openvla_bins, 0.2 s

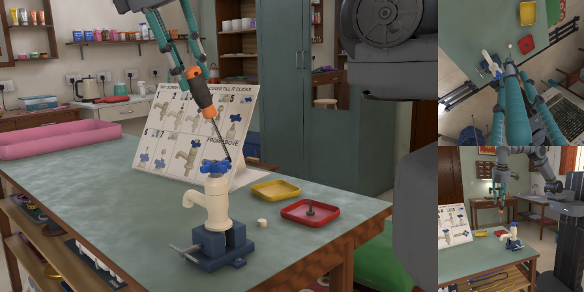R -52 -126 725, 35 86 38, 43 -51 75, 37. Base. Camera 365, -6 -97 -24

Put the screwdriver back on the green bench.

124 154 145 103 62 88 59 128 128 128
